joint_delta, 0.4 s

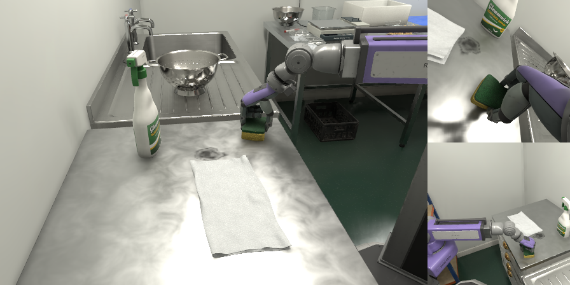R joints 67 86 16 1 -51 -2, 304 -544 923, -2 3 -100, 42 -91 -3, 27, tips 15 14 122, 16 78 123, 7 34 83, -8 30 75, -17 31 67. Torso joints 659. Camera 1021 -112 1379, -66 -54 -52, -63 78 -1

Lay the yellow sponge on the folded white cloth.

R500543499500457500481t500512499i500489500m500498494r500499494l502499493
